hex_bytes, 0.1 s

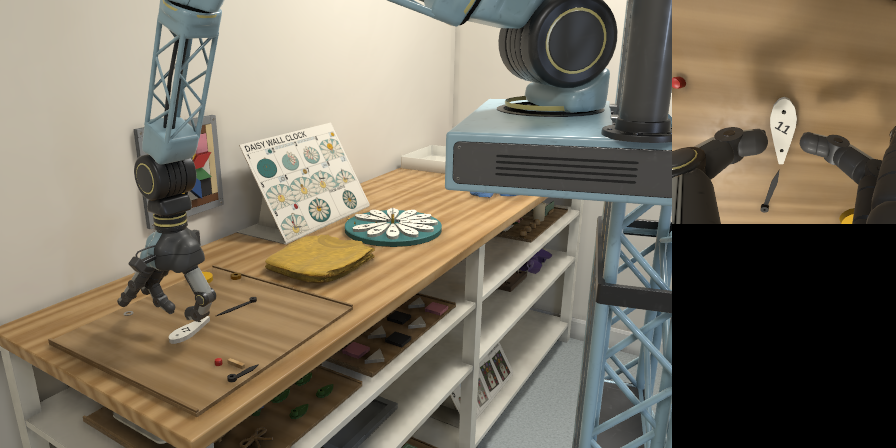R -316 527 1053, -2 100 1, -86 -2 51, 32, tips 0 -29 158, 30 123 159, 0 27 160, -30 123 158. Base. Camera 583, -1 32 95, 100 3 0

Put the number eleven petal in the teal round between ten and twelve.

8057F3809800800800C96800800800800800800800800800800800800800800800
